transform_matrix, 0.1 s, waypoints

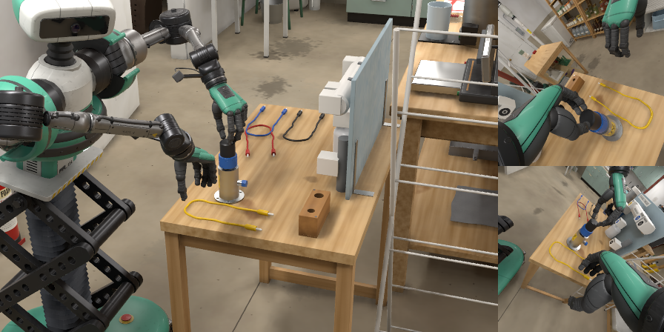R 437 -70 917, 0 -1 -100, 12 99 -1, 59, tips 15 10 124, 21 84 125, 4 84 125, -12 85 122, -27 84 111. L 439 169 946, 1 -1 -100, -86 50 -2, 22, tips 15 -28 125, 24 -66 126, 6 -63 126, -10 -40 66, -21 -39 60. Base. Camera 1074 -1441 1760, -30 83 -46, 94 33 -2
right matrix: -0.993 0.117 0.005 0.437 0.117 0.993 -0.007 -0.070 -0.005 -0.006 -1.000 0.917; gripper: 0.059; thumb: 0.015 0.010 0.124; index: 0.021 0.084 0.125; middle: 0.004 0.084 0.125; ring: -0.012 0.085 0.122; little: -0.027 0.084 0.111
left matrix: -0.503 -0.864 0.014 0.439 -0.865 0.503 -0.007 0.169 -0.001 -0.015 -1.000 0.946; gripper: 0.022; thumb: 0.015 -0.028 0.125; index: 0.024 -0.066 0.126; middle: 0.006 -0.063 0.126; ring: -0.010 -0.040 0.066; little: -0.021 -0.039 0.060
base: 0.000 0.000 0.000

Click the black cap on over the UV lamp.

right matrix: -0.993 0.117 0.005 0.437 0.116 0.993 -0.007 -0.070 -0.006 -0.006 -1.000 0.918; ring: -0.012 0.086 0.122; little: -0.028 0.088 0.110
left matrix: -0.503 -0.864 0.016 0.439 -0.865 0.503 -0.009 0.169 0.000 -0.018 -1.000 0.943; gripper: 0.020; thumb: 0.015 -0.029 0.124; index: 0.024 -0.063 0.126; middle: 0.006 -0.064 0.126; little: -0.021 -0.039 0.059
